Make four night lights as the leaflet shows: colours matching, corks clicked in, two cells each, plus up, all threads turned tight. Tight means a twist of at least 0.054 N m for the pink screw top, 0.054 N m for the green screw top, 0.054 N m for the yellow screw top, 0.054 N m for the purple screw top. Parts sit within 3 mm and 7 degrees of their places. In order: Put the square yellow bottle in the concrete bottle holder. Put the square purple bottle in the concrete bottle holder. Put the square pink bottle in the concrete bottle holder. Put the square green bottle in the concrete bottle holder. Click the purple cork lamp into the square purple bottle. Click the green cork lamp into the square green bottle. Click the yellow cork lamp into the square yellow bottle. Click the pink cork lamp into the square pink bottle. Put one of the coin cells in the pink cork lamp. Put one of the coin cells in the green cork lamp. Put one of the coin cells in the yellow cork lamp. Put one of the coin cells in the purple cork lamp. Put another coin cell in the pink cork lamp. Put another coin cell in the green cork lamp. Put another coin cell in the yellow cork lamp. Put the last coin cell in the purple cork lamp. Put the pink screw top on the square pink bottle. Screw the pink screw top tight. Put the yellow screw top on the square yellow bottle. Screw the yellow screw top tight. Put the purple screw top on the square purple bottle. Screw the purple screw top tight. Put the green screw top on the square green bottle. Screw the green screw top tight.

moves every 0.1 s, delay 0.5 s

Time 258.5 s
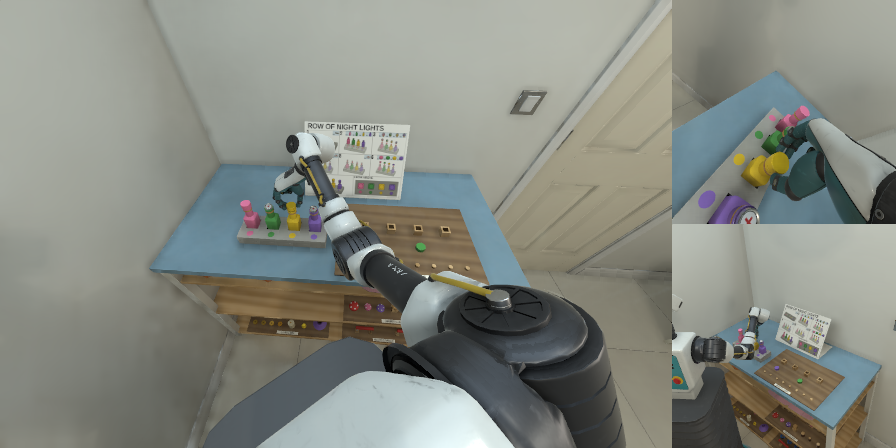C549 R464632385500600500400500494029t515523624i524568625m506567625r490540566l479539559e514604317 E468549

R500498497500537499500l500500498
R499499497500551499500t502514496i499490497m500495498r500500497l500500498
R499499497500557500500l500500498
R499499498500558500500t502515496r500501497l500501498
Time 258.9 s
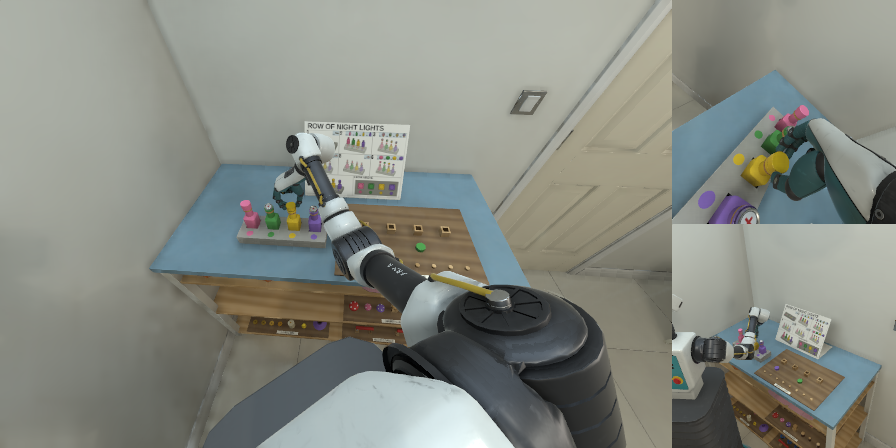C550 R464633385500600500400500497026t515526624i524567626m506567624r490540563l479539557e514604317 E468549

R500499499500559499500t503518495i498490497m499494498l500501498
R499499499500559499500t503519495i498489497
R499499498501559498500r499501499l500501499
R499499498501558498500t503519495i498488497m500493498
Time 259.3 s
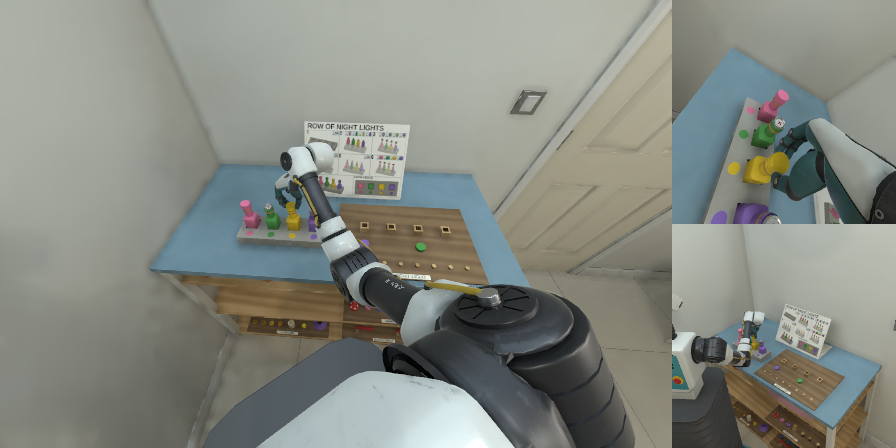C549 R464632385500600499412500547026t514525624i524567626m507566624r490540560l479540554e513612309 E468549

R499499498500559498500l500501499
R499498499500559499500r500501499
R499498499500559499500t503518495m500494498
R499498499500555499500
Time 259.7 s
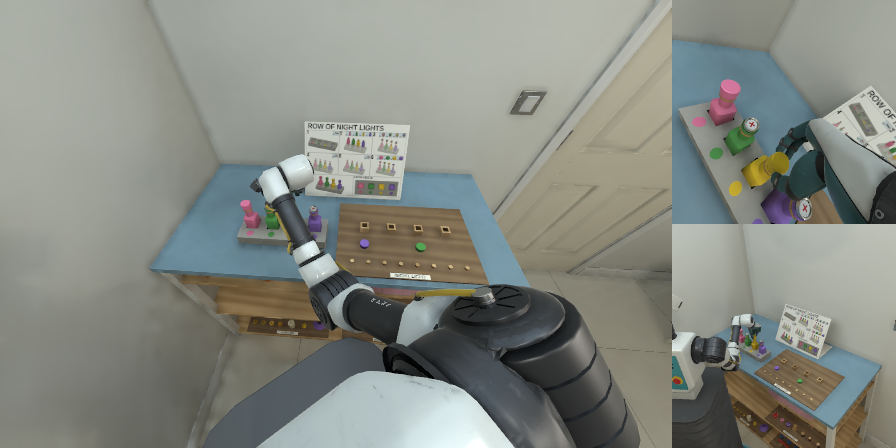C549 R464633385499600499471501596026t514526624i524567626m506566624r491541557l478541552e503616296 E468549

R499498499500548499500t503517496i498489497m500495498r500501499
R499499499500541499500
R500499499500536500500t502512498i499492498m500496499
R500498498500529500500t501503500i500498500m500499500r500499500
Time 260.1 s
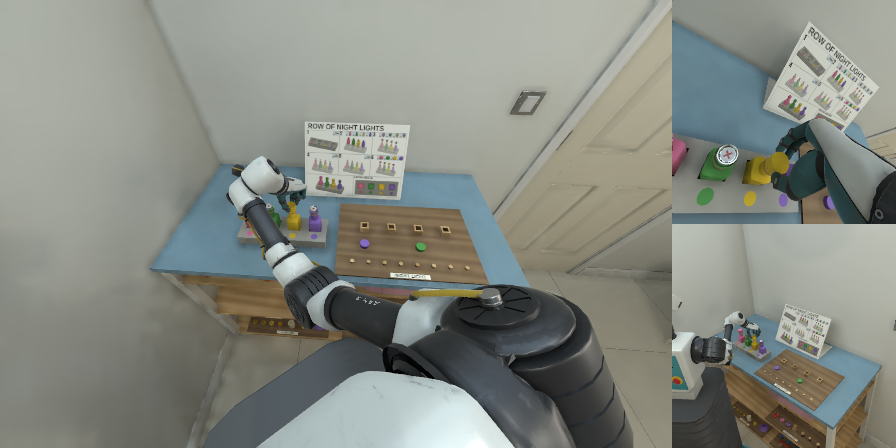C549 R464633385499600500547501588025t514526624i524567626m506566625r490542556l478542551e491609295 E468549

R501498498500521500500t500499500i500501500m500501500
R500499498499511500500t500497500i500504500m500503500
R500499499499503500500t500495500i500507500m500505500r500500501l500500501
R500498498500493500500t501495499i500507499m500507500r500500503l500500503
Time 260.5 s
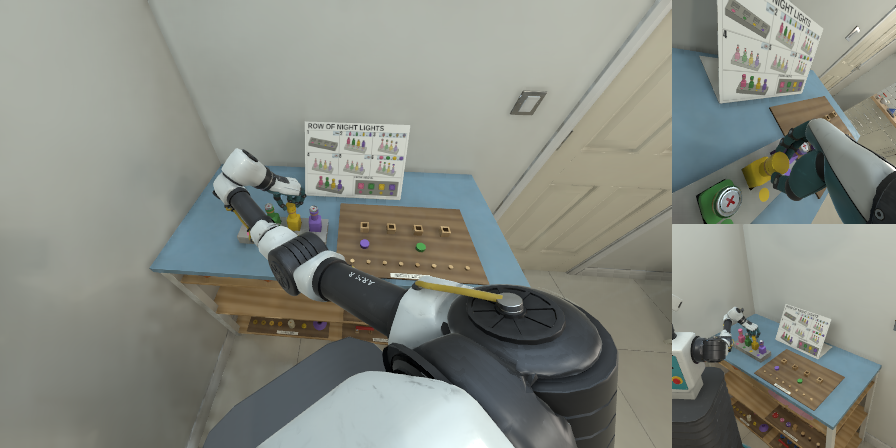C549 R464633385500600500590500544026t514526624i524567626m506566625r490543556l478542551e485594305 E468549

R500497498500485500500t501497499i500504499m500505500r500499503l500499503
R500499497500475500500t501500500r500499506l501498505
R500498498500468500500i500499500l500499503
R500499497501463500500l501498504
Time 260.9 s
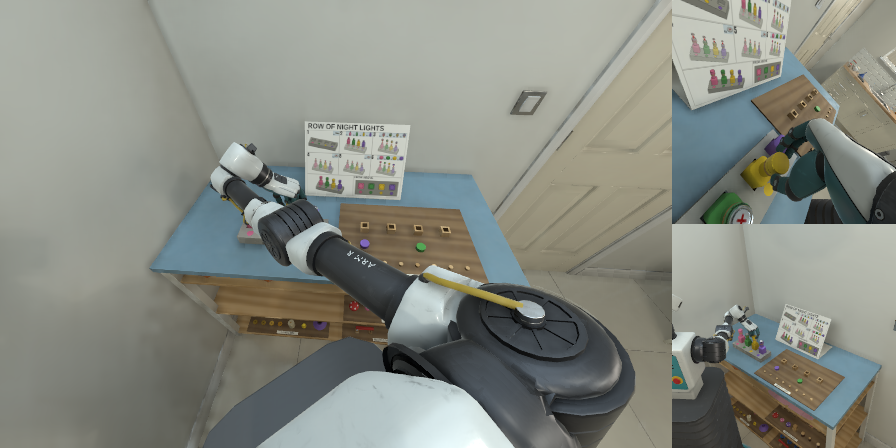C549 R464633385500600500598500520031t514523624i524569626m506568625r490542556l478542551e483579312 E468549

R500498498501456500500r500500502l501499503
R500499498500449500500r500500502l501499503
R501499499500443500500r500500502
R501498499501442500500r500500502
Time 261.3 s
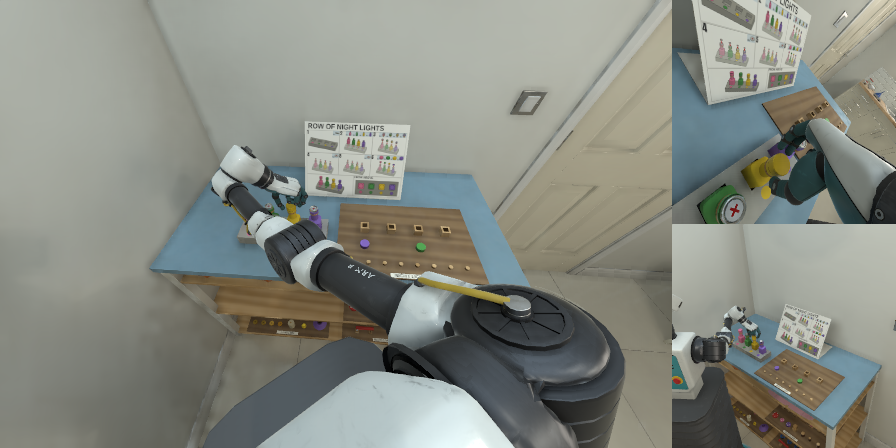C549 R464633385500600499591500542040t515519624i524575625m506574625r490541561l478540555e484588308 E468549

R501498499501442500500
R500498499501441500500
R500498499500441500500
R500498499500441500500
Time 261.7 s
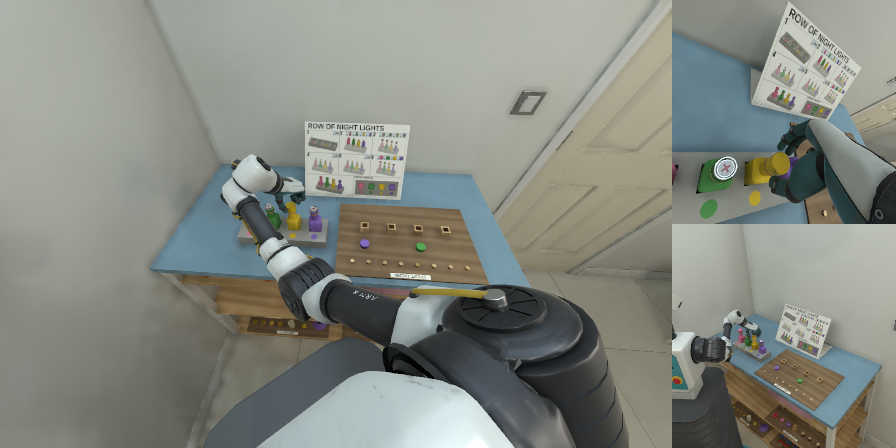C549 R464633385500600499549501587039t515520624i524574625m506574625r490541564l479539559e489605298 E468549

R500498499500442500500
R499498499499442501500
R499497499499442501500
R500498499499443501500t500504500i500496500m500496500
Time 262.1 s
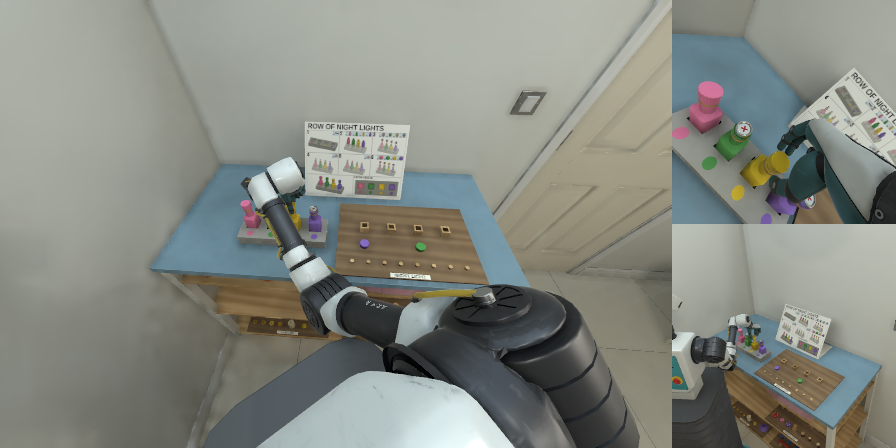C549 R464633385500600500473500596039t515520624i524574625m506574625r490541566l479539559e499615294 E468549

R500498498499455501500t500505500
R500497498499470501500i500495500m500496500
R500497498499485500500t500504500i500495500m500496500
Rt500504500m500496500
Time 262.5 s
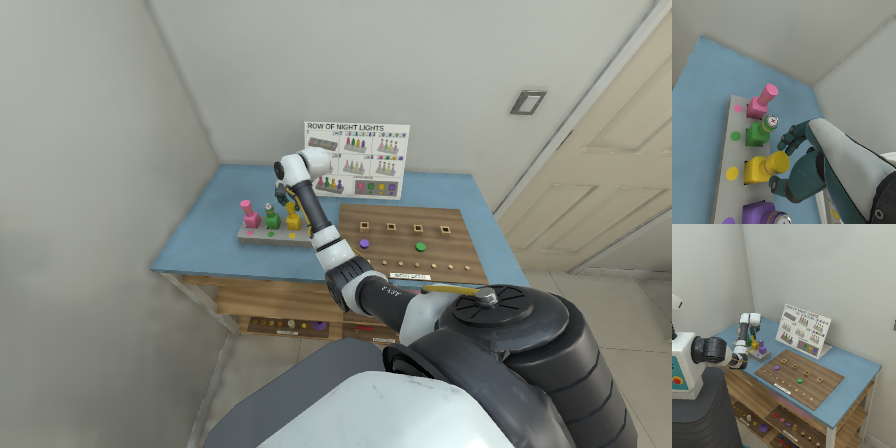C549 R464633385501600500413500549039t515520624i524574625m506574625r490541566l479539559e511614305 E468549

R501498498t500501500i499500500m500501500
Rt500507498i499497499m500499499r500500499l500500499
Rt501515496i499493498m500495498r500500497l500500498
R500498499500503500500t502519494i499489497m500491497l501500497
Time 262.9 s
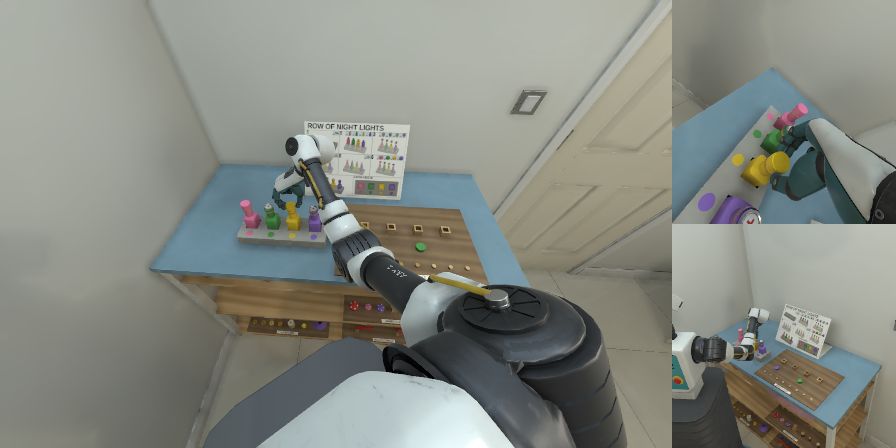C550 R464633385500600500400500497030t515524624i524569625m506570625r490541566l479539559e514605316 E468549

R499498499500510500500r500500497
R499498498500522500500t502518495i498489497m500491497r500500497l501501497
R499499497500539500500t501515496i498490498m500492498
R500499497500552499500t501511497i499492498m500494498r500500497l500500498
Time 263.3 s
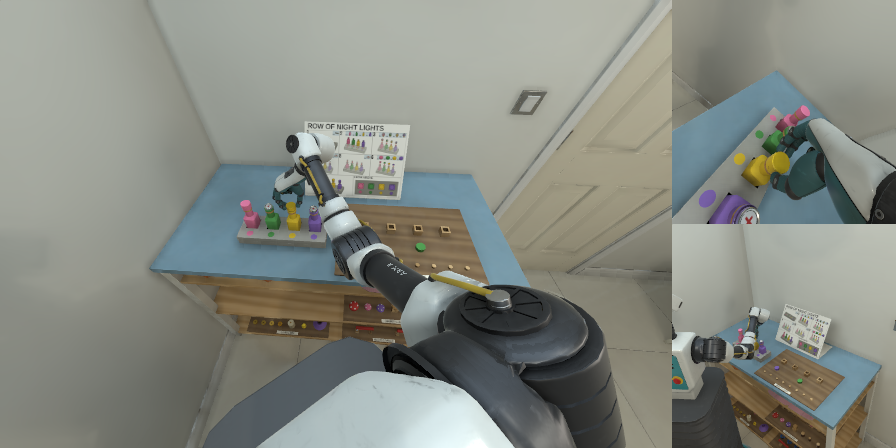C549 R464633385500600500400500494028t515526624i524569625m506569625r490541565l479539559e514603317 E468549

R500498498500557499500t502514496i499491498m500493498r500500497l500500498
R499499498501558499500t502516496i498490498m500492498l500500498
R499499499501558499500t502518495i498490497m500492497r500501497l500501498
R499499498501559499500
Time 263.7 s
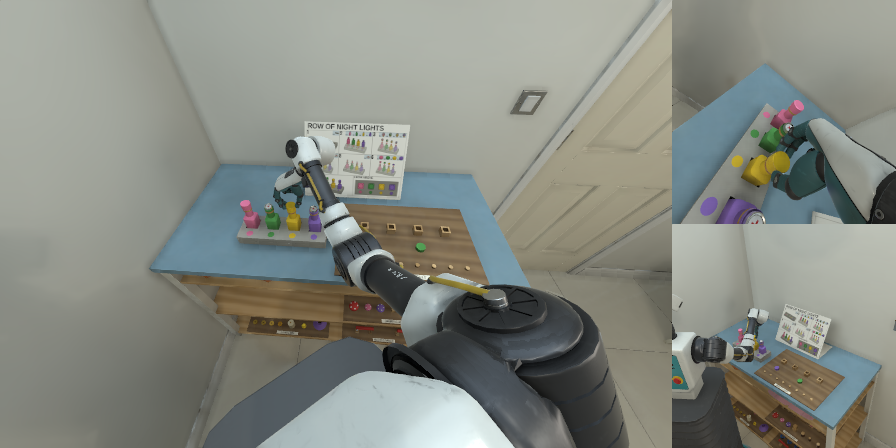C550 R464633385500600499401500514026t515527624i524568625m506568624r490541561l479539555e514606315 E468549

R500499499500558499500l500501499
R499499499500558499500r499501499l500501499
R499499499500559499500
R499499498500558498500
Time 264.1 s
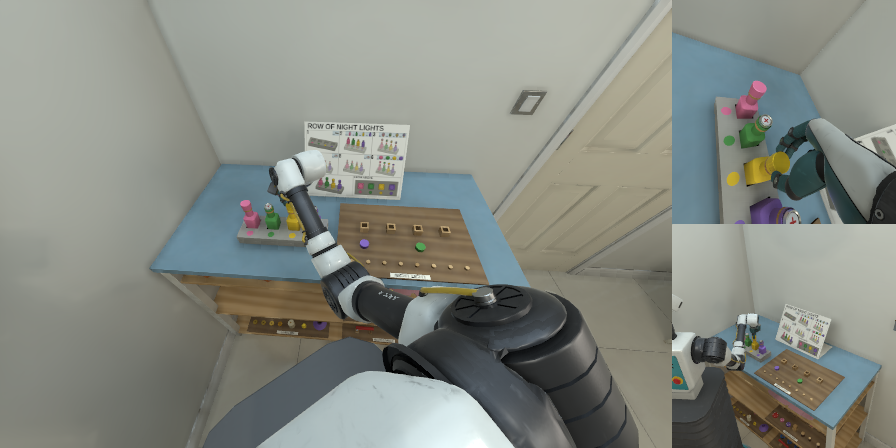C549 R464633385500600499438500579026t515527624i524568625m506567625r491540558l479540553e508615302 E468549

R499499499500558498500
R499498499500555499500
R499498499500547499500
R500498499500541500500
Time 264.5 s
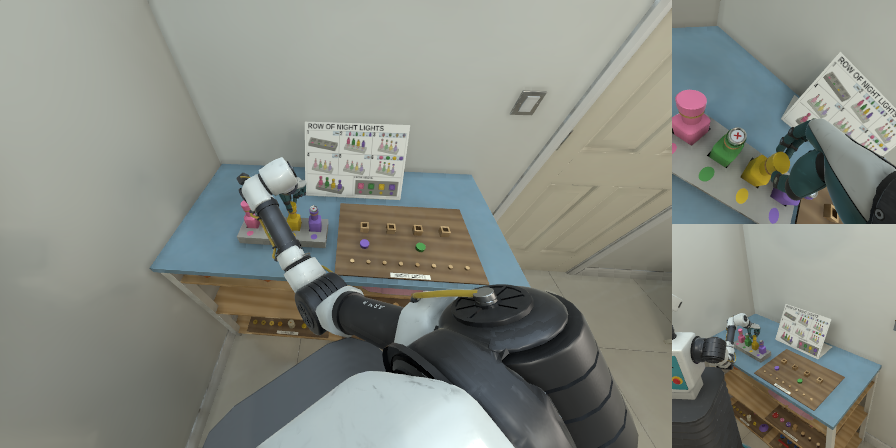C549 R464633385499600499512501599025t515527624i524567625m506567624r490542556l478541551e496614294 E468549

R500498499500535500500t502512497i499494499m500495499r500501500
R500498499500528500500t501503500i500499500m500499500r500501500
R501498498500520499500t500498500i500502500m500501500r500499500
R501498498500511500500t500496500i500503500m500503500r500499500
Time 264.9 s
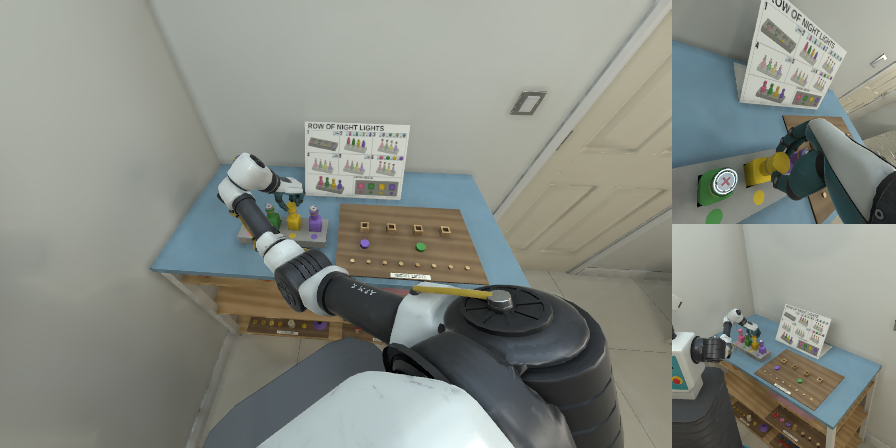C549 R464633385500600500576500564025t515527624i524567625m506567624r490542556l478541551e488601300 E468549

R500499498500502500500t500496500i500504500m500505500
R500499498500492500500m500504500
R499498498500483500500m500501500
R500498497500474501500t500499500
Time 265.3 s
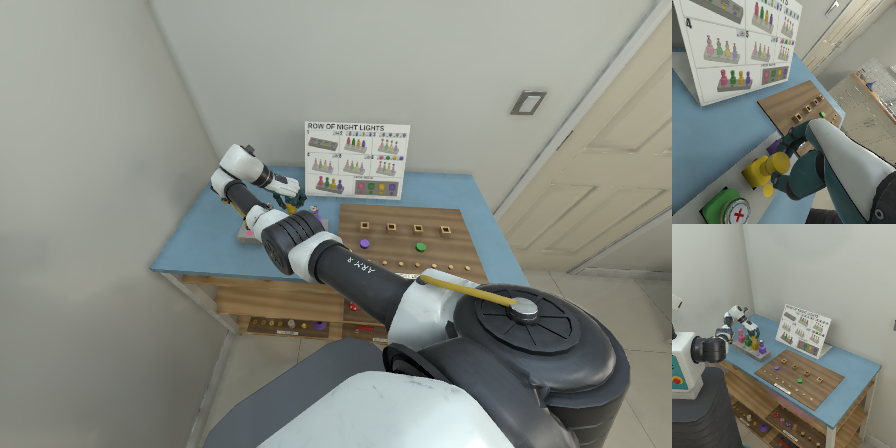C549 R464633385500600500596500529027t515526624i524568625m506568625r490543556l478541551e483584310 E468549

R500498497501467500500i500501500m500501500r500498503l501498502
R501499497501463500500t501499500r500499506l500498505
R500499498501455500500t501499500
R500499499500448500500i499501500r500500503
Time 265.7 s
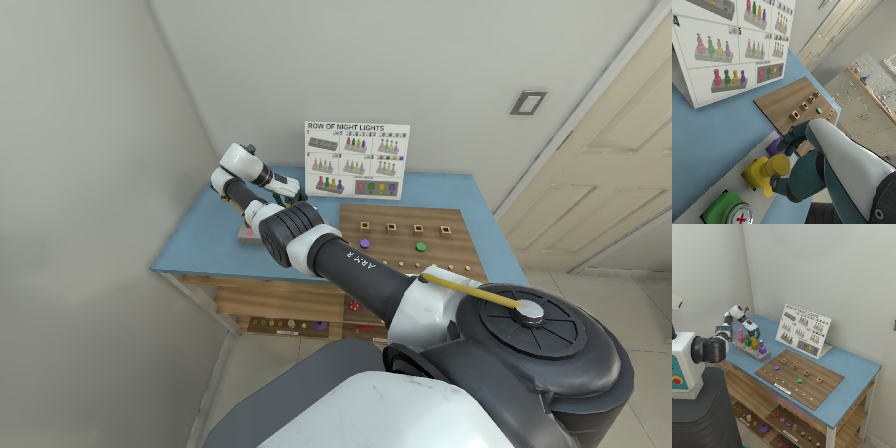C549 R464633385500600500597500526036t514522624i524572625m506573625r490542556l478541551e483580312 E468549

R500499499500443500500t500499500r500500502l501500502
R501497499501442500500r500500502
R501498499501442500500r500500502l501500502
R501498499501441500500r500500502l500500502
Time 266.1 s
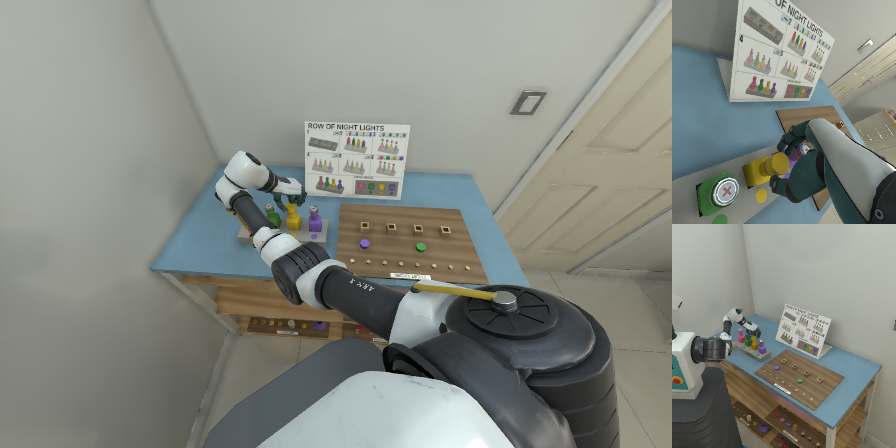C549 R464633385500600500576500565037t515521624i524573625m506573625r490540560l478539554e486598302 E468549

R500498499500442500500r500500502
R500498499500442500500l500500501
R499499499500441500500r500500501
R499498499500441501500
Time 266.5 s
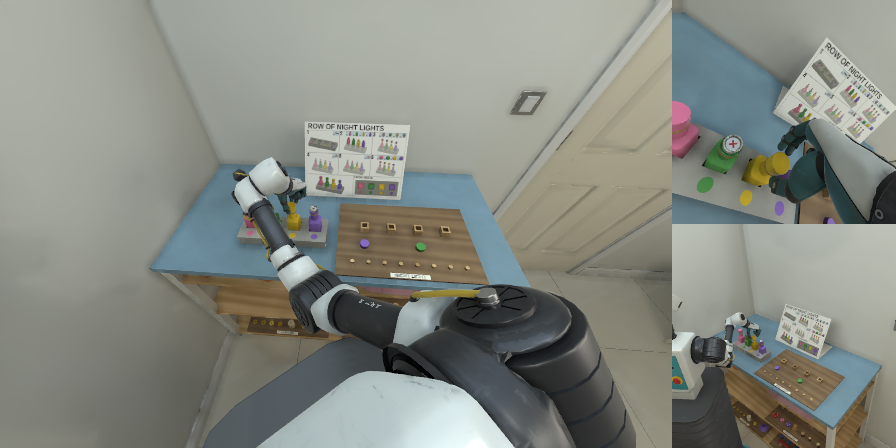C549 R464633385500600499510501600039t515520624i523574625m506573625r490540563l479539557e494611294 E468549

R500497499499441501500
R501497498499444501500t500505500i500495500m500496500
R500497498499457501500
R500498498499472501500i500495500m500496500
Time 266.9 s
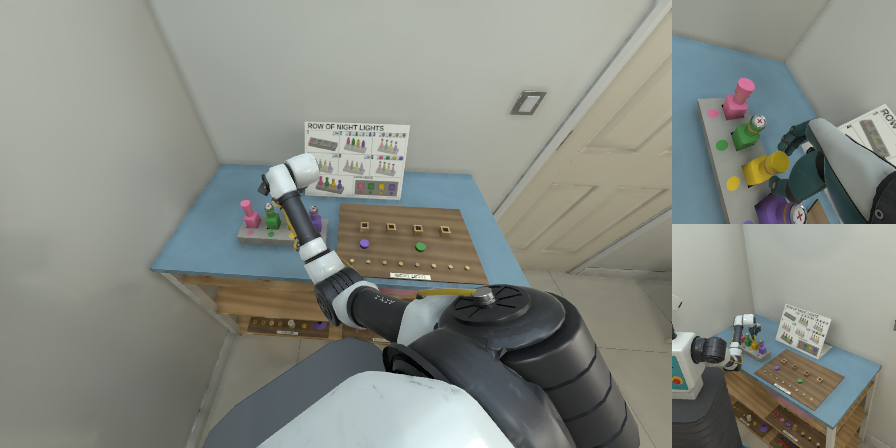C549 R464633385501600500437500578039t515520624i523574625m506573625r490540566l479539559e505616298 E468549

R500498498499486500500t500504500i500495500m500496500
Rt500504500i501500500m500496500
Rt500503499i500498499m500499500
Rt501510497i499495498m500497498r500500498l500500499
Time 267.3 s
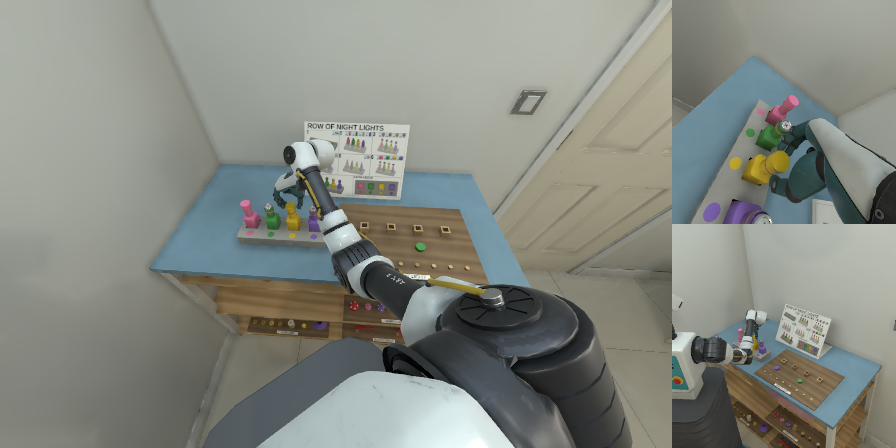C549 R464633385500600501401500512034t515522624i523571625m506572625r490540566l479539559e514609312 E468549

Rt501516496i499491498m500494498r500500497l501500497
R500498499500504500500t501513497i499493498m500495498
R499498499500510500500i499492499r500500497l501501497
R499498498500524500500r500500497
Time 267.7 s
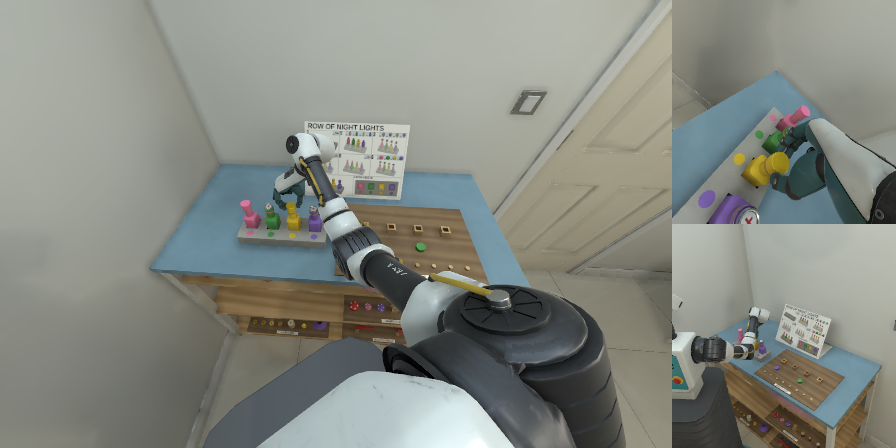C549 R464633385500600500400500494029t515525625i524569626m506568625r490540566l479539559e514604317 E468549

R499498498500540499500l500500498
R500499497500552499500i499492498r500500497l500500498
R500499497500557500500t502514496i499491497m499494498l500500498
R500499498501558500500t502516496i499490497m499493498r500501497l500501498
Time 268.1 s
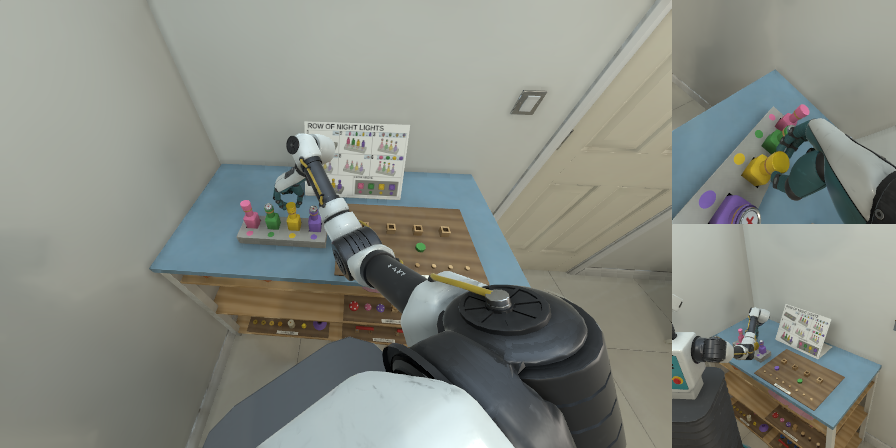C550 R464633385500600500400500498026t515527624i524568625m507568625r490540563l479539556e514604317 E468549

R499499499501559499500t502518495i499490497m499492497l500501498
R499498499500558498500
R499498498500559499500m500493498r500501499l500501499
R499498499500559499500
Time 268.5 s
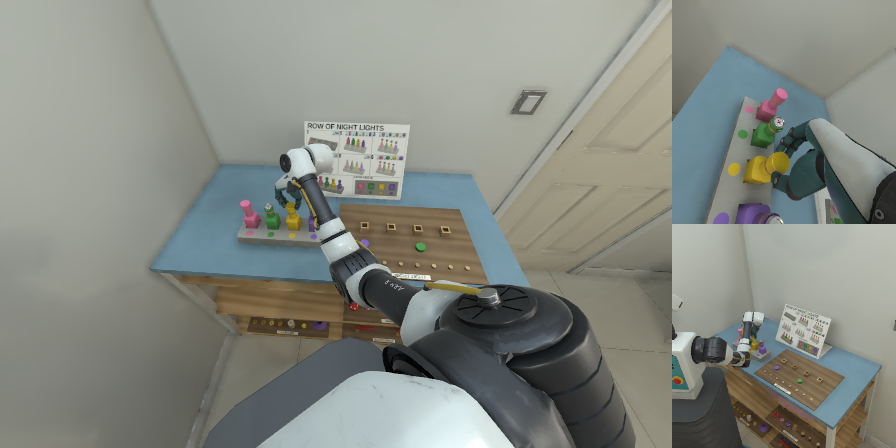C549 R464633385500600499413500550026t515526624i524568626m507567624r490540560l479540554e513612308 E468549

R499499499500558499500
R499498499500558498500r499501499
R499498498500559498500
R499498499500555498500
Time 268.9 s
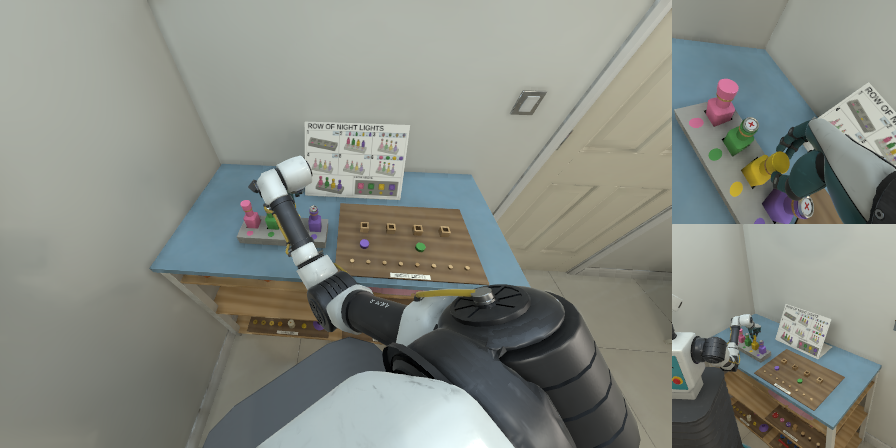C549 R464633385499600499475501597026t515527624i524568625m506567624r490541557l478541552e502616296 E468549

R499498499500546499500
R500498499500539500500
R500498499500534500500t502511498i499494499m500496499
R500498499500528500500t500502500i500499500m500499500
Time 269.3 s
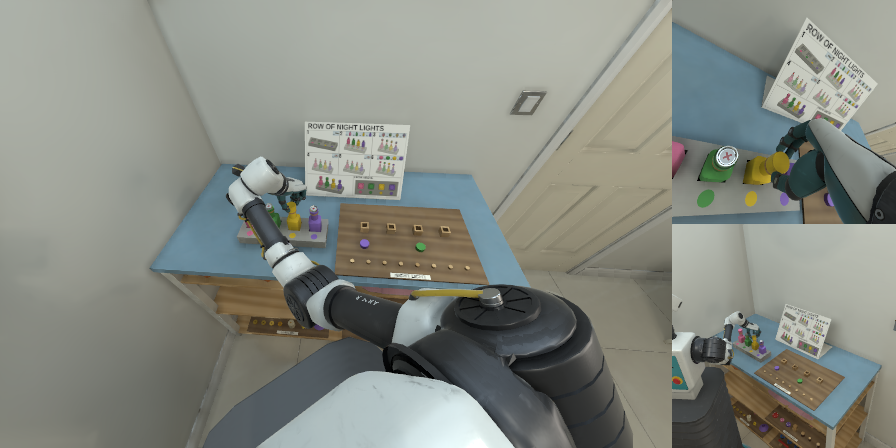C549 R464633385499600499550501586026t515527624i524568625m506567625r490542556l478542551e491609296 E468549

R501498498500519500500t500498500i500502500m500502500
R501498498500510500500t500497500i500504500m500504500
R500499498500501500500t500496500i500505500m500505500
R499498498500491500500i500503500
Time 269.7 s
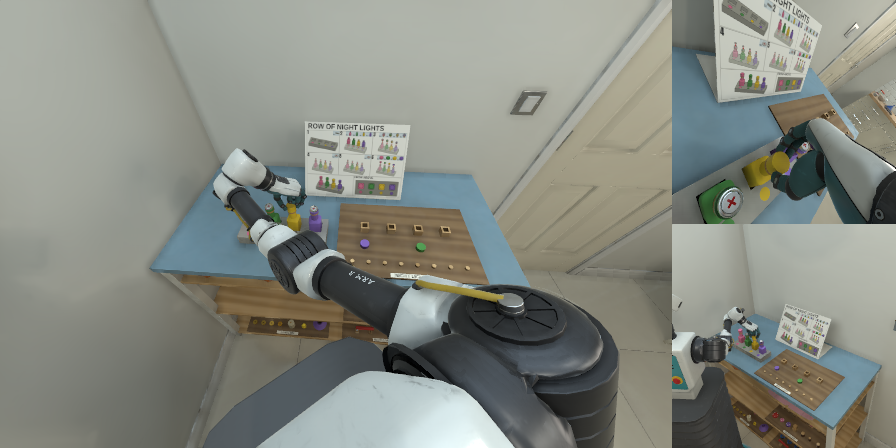C549 R464633385500600500591500542026t514527624i524568625m506567625r490542556l478542551e485593306 E468549

R499499498500482500500
R500499497500473500500t501499500r500500501l500500501
R501498498500467500500i500501500m500501500r500500503
R501498498501463500500r500499503l501498505
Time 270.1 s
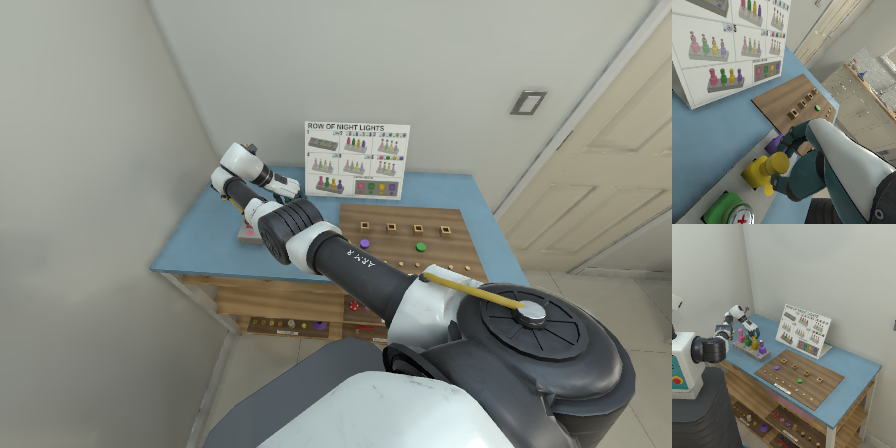C549 R464633385500600500598500520032t514523624i524571625m506570625r490542556l478542551e483579312 E468549

R500498498501455500500t500499500r500498507l500499503
R500499498500447500500t500499500l501497504
R500498498500442500500r500500504l501498503
R501498499501442500500r500500502l501499503
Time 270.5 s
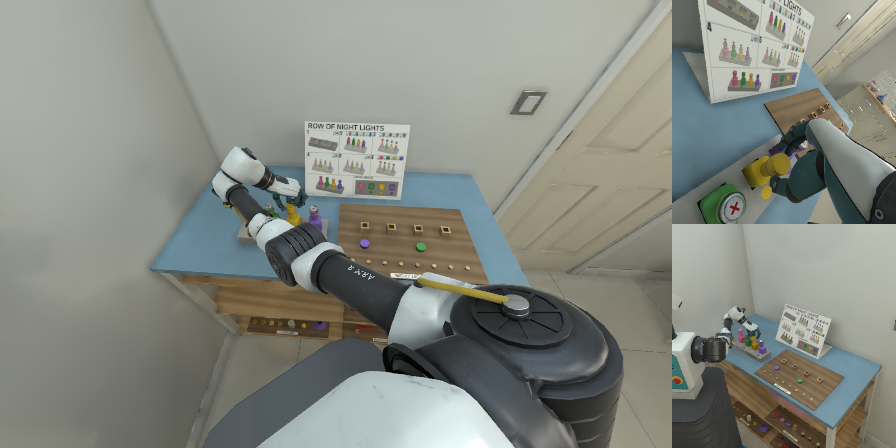C549 R464633385500600499589501545037t514521624i524573625m506573625r490542557l478542552e484590307 E468549

R501498499501442500500r500500502
R501498499501441500500
R500498499500441500500l500500501
R499498499500441500500
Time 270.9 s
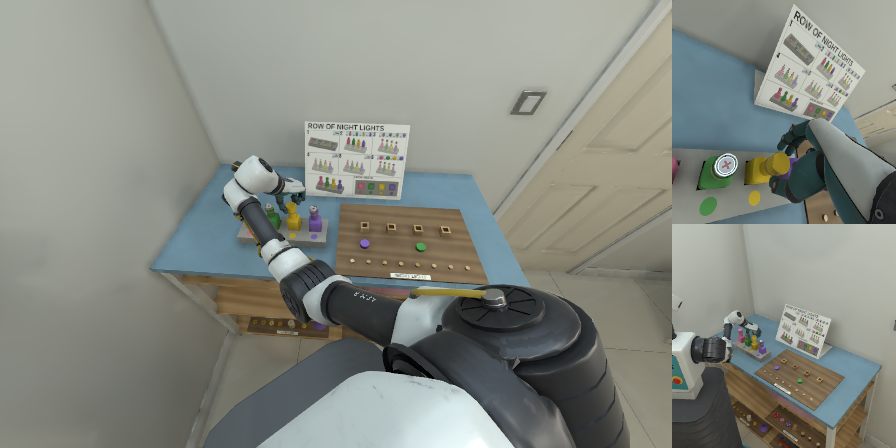C549 R464633385500600499546501589039t515520624i524574625m506573625r490540564l478539556e490606297 E468549

R499498499500441501500
R500498499500441501500
R500498499499441501500
R500498499499445500500t500505500i500495500m500495500
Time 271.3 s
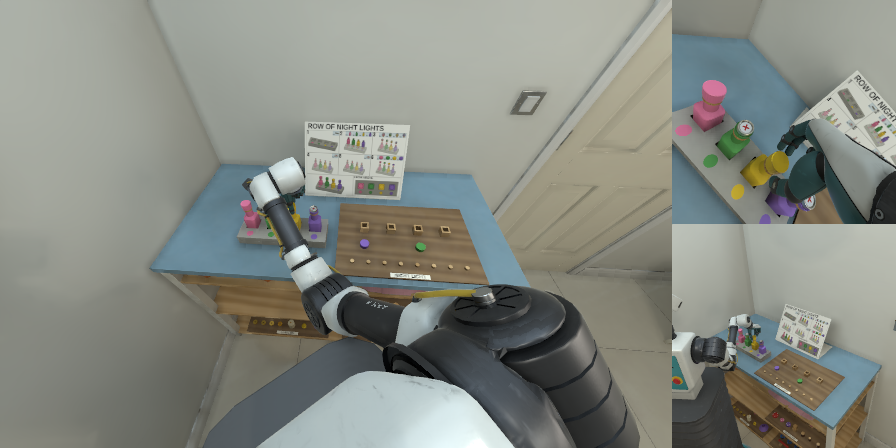C549 R464633385501600500470500595039t515520624i524574625m506573625r490540566l479539558e499615294 E468549

R500497499499459501500
R500497498499474501500i499495500m500495500
R500497498499487500500t500504500i499495500m500496500
Rt500501500i499500500
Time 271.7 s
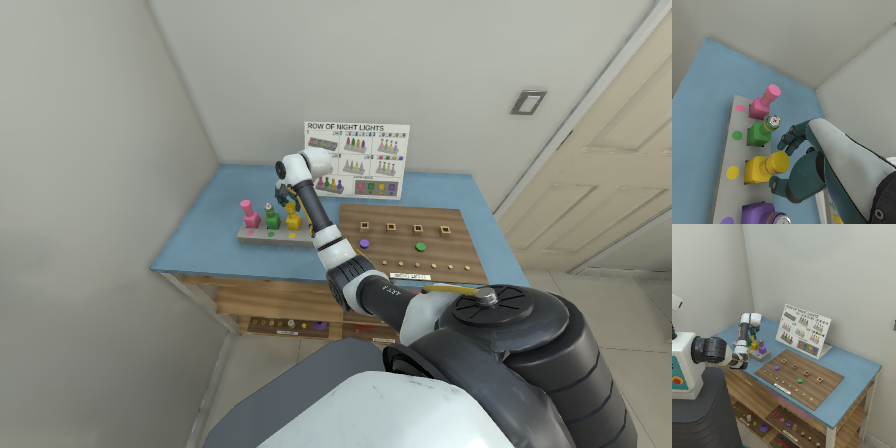C549 R464633385501600501411500545039t515520624i524574625m506573625r490540566l478538559e511614305 E468549

Rt501507498i500497499m500498499r500500499
Rt501515496i499494498m500495498r500500497l501501498
Rt501516496i499492498m500494497
R500498499500505500500t501517495i499490498m500492497r500500497l501501497
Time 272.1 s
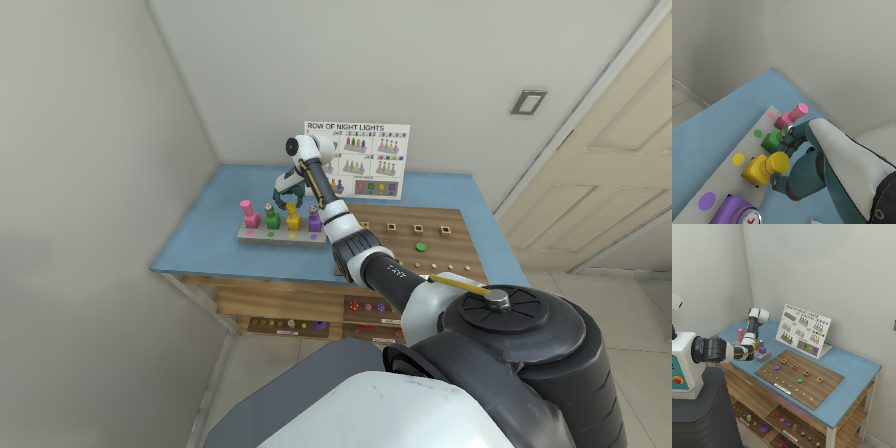C550 R464633385500600500400500496030t515524624i524569625m506568625r490540566l478538559e514605316 E468549

R500498498500511500500t502518495m500491497r500500497
R500499498500526500500t502519495i499489497m500490497l500500498
R500499497500543500500r500500497l500500498
R499499497500556500500t502518495m500491497l500500498
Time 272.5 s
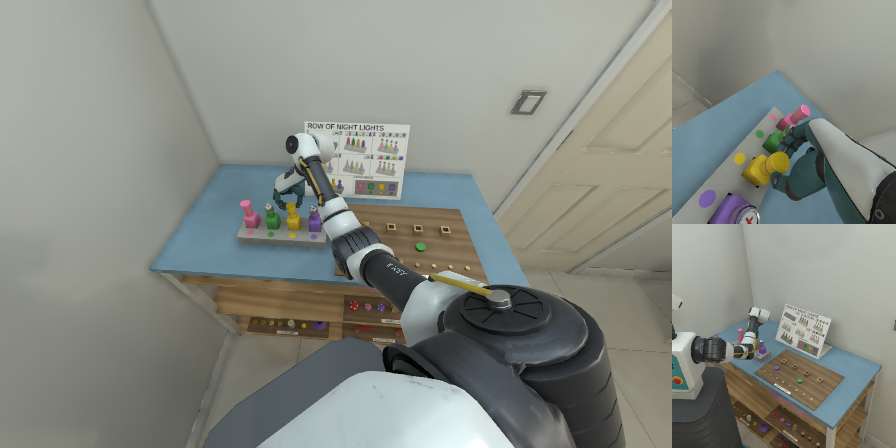C549 R464633385500600500400500494027t515526624i524569625m506567625r490540564l479539558e514603317 E468549

R499500497501560499500t502520494r500501497l500501498
R499500498501560499500t502521493i498489497m499490496r500501497l500501498
R499500499500561499500t503522493l500501498
R500501499500561499500r500501498
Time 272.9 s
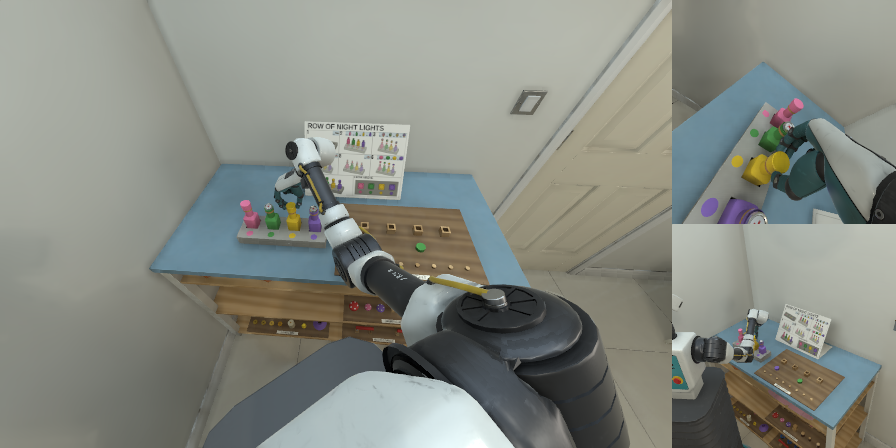C550 R464633385500600499402500518025t515527624i524568625m506567625r490540561l479540555e514607314 E468549

R500501499500562499500t503521494l500501499
R499501498500560498500
R499501498500559498500t503520494m500491497r500501499
R499502499500556498500
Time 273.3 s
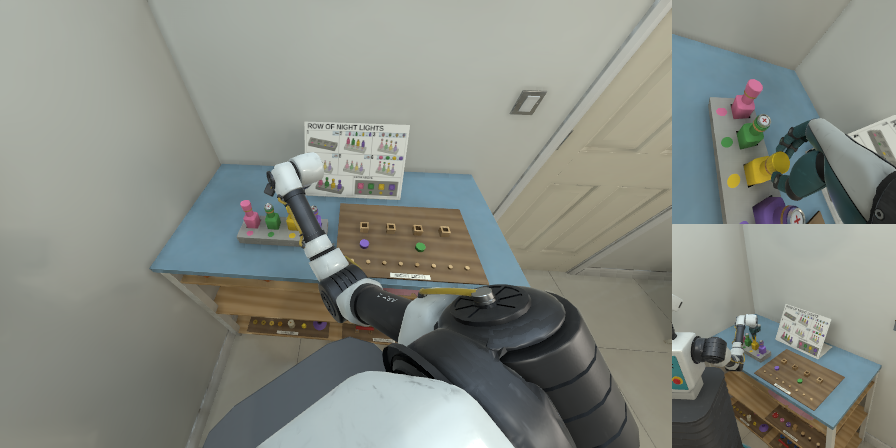C549 R464633385500600500436500577025t514527624i524567625m506566625r490541558l478540553e507616300 E468549

R500502499500554499500
R500502499500548499500t505519495i498491498m500491497r499501500
R501501498499531499500
R501501498499514499500t507519495m500492497
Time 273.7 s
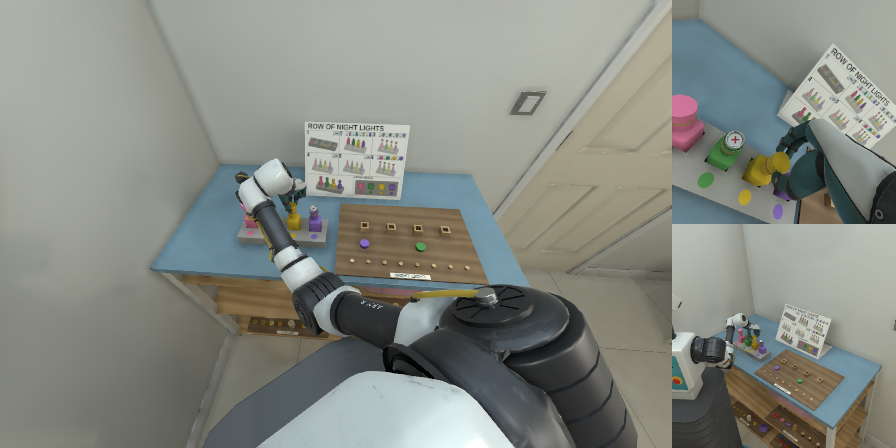C549 R464634385499600499522501598025t514527624i524567625m506566625r490542556l478542551e495613294 E468549

Rt507518495
hold
Ri499492498
hold
